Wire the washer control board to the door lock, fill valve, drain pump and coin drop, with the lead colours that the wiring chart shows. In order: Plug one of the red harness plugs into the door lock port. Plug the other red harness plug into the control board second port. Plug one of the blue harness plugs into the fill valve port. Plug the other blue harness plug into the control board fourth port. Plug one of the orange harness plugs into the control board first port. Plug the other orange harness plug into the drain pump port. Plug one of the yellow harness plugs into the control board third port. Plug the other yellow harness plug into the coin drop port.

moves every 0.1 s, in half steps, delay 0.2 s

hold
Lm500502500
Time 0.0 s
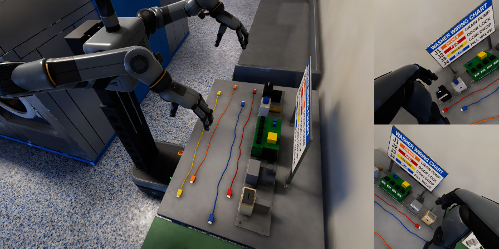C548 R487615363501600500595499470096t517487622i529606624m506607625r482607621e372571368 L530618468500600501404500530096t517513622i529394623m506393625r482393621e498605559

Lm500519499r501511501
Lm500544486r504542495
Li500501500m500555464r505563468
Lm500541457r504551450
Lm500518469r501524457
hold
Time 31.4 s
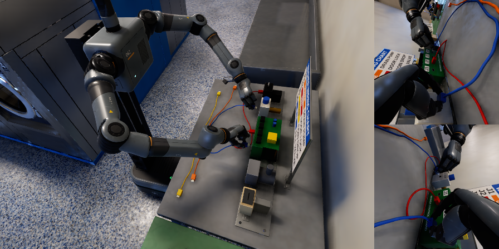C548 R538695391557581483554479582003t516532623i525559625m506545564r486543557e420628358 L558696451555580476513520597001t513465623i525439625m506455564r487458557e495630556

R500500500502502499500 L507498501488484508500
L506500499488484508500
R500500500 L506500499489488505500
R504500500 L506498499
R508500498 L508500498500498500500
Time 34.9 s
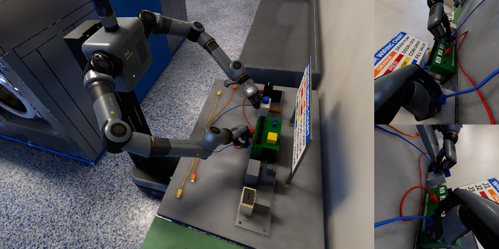C548 R541695391557581484556476580004t517530623i524557624m506545564r486543557e423630360 L564695449551582473494535594000t510466622i524443623m506455564r486457557e493638553

R499504498t507533486 L520510499505502497500
R496504497 L521508498t510468486i498528485
R497504495t508531488i498473486 L521508498500498500500
Rt508529488i498474487 L521510498494494501500
R507506496t508528489i498475488 L521510498492494502500
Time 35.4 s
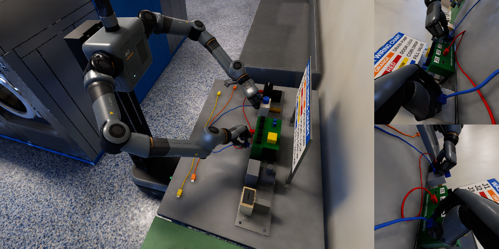C548 R540694391557580484556476579004t516531623i524557624m506545564r486543557e421630359 L564696449551582474495532594000t509466622i524443623m506455564r486457557e494637553

R513506495t507526490i498476488
R515506495t507524492i498478490 L523510497
R515506495t506522493i498480491 L523510497504500498500
R515506495t506521493 L524510499505500497500
R516506492t505520493i498482492
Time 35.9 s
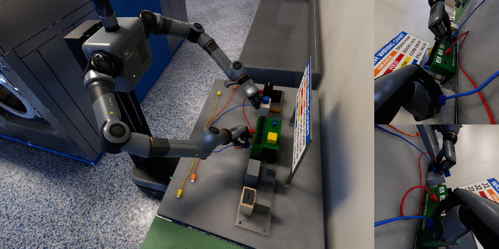C548 R541695390557580484556476580004t517531624i524558625m506545564r486543557e422630359 L564696449551582473494535593000t508466622i524444623m506455564r486457557e493639553

R516508492t505519494i499483493
Rt505521493i499481492
Rt505525491i498477490 L523510497
Rt505526490i498477489
R514506493 L524510499
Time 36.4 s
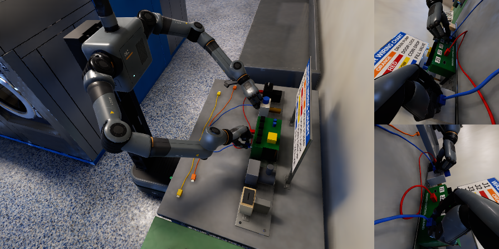C548 R541695390557581484556476580004t518531624i525558625m506545564r486543557e423631360 L564696449551582473494534594000t508466622i524444623m506455564r486457557e493639552

R515506495495500503500t506533486i498471484 L524510499498498501500
R515508495487498505500t506534485i498469483 L523512497493496504500
R514508493487498505500t506535484 L523512497492496502500
R516508492491500505500 L524514499494496501500
R515508490500504500500 L524514494500500500500
